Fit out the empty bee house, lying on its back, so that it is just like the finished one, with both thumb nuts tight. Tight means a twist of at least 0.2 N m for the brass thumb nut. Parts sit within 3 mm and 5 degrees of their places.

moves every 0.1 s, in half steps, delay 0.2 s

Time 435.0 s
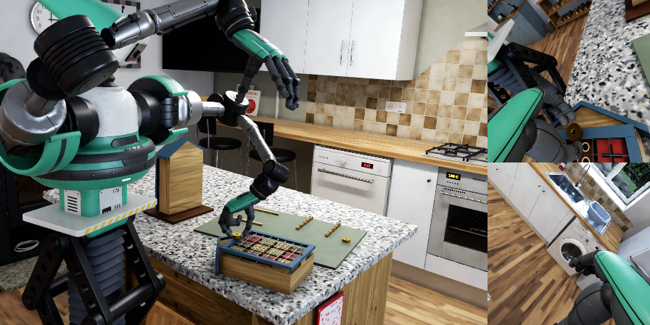C513 R513519473499600500589500455096t515488623i521606624m504606625r487607622l472604602e438500424 L501624564499600501600501492031t515476624i524430625m507430626r490460566l478461559e493540623

hold
hold
Lt500498500i500503500m500505499
Lt500492500i500509500
Lt500490500i500510500m500505500
Lt500496500i500505500m500504500
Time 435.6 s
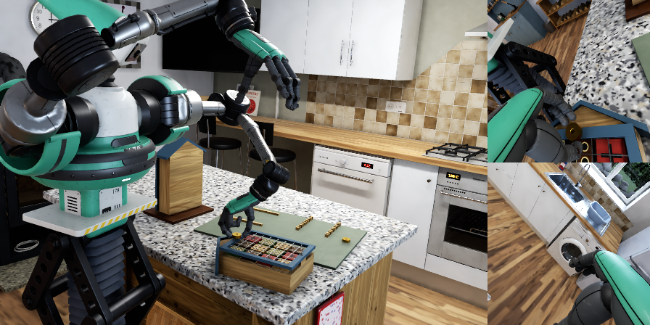C513 R513519473499600500589500455096t515488623i521606624m504606625r487607622l472604602e438500424 L501625564500600501600501492028t515475624i524432625m507433625r490460566l478461559e493539622

Li499501499m499501500
Lt501485495i498508497m499506497r500500498l501500499
Lt503472489i497514495m499512494r500500497l501500497
Lt504466485i497518494m499515493
Lt503468486r500500497l501500497
Lt503471488m500514494r500500497
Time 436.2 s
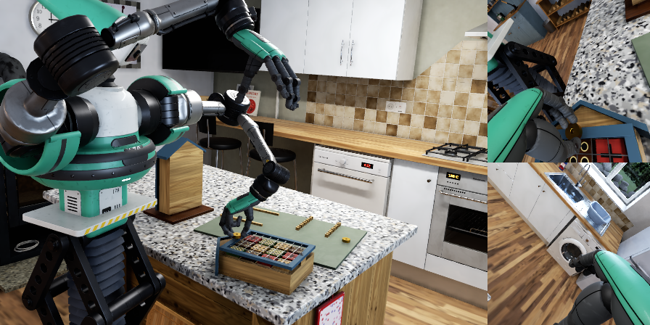C513 R513519473499600500589500455096t515488623i521606624m504606625r487607622l472604602e438500424 L501625564500600501600500492018t515469624i524436625m506436624r490460564l479461557e493539622

Lt503469487i497519493m500515494r500500497l501499498
Lr500500497l500500498
L498502499t502476491i498514495m500510496r500500497l500500498
L498508499t503473489i498516494m501512495l500500498
L498512499500506500500t503470487i497517494m501513494r499499498
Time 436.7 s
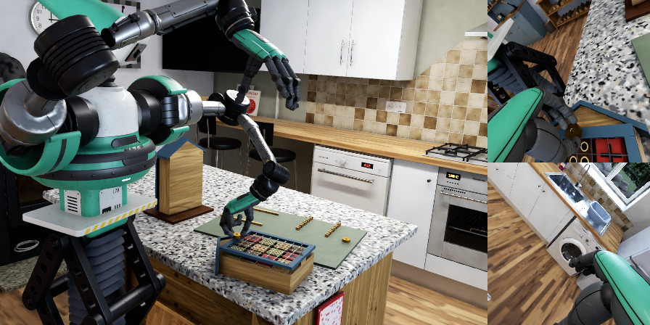C513 R513519473499600500589500455096t515488623i521606624m504606625r487607622l472604602e438500424 L501624564500600501600500492017t515469624i524437625m505437625r491460560l479461554e493539622

L498510499500522500500t503467485i497518493m500514493l500499499
L500510500500536500500m499513494r500499498
L502510501500542500500r500499499l500499499
L501508503500546500500l500499499
L499508502500546500500t499468486r500499499
